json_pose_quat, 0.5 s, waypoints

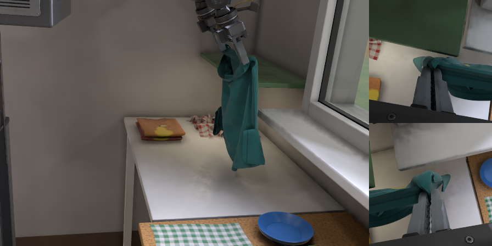R 664 -48 1166, 50 5 -87, 10 -99 1, 5. L 641 169 1166, 49 5 -87, 10 -100 0, 3. Base. Camera 316 -1285 1386, 14 94 -32, 99 -12 8
{"right": {"position": [0.664, -0.048, 1.166], "rotation": [0.010, -0.965, -0.050, -0.258], "gripper": 0.005}, "left": {"position": [0.641, 0.169, 1.166], "rotation": [0.014, -0.966, -0.047, -0.255], "gripper": 0.003}, "base": [0.000, 0.000, 0.000]}

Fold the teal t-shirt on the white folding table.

{"right": {"position": [0.675, -0.048, 1.096], "rotation": [0.010, -0.960, -0.050, -0.275], "gripper": 0.003}, "left": {"position": [0.652, 0.170, 1.096], "rotation": [0.013, -0.960, -0.047, -0.277]}}
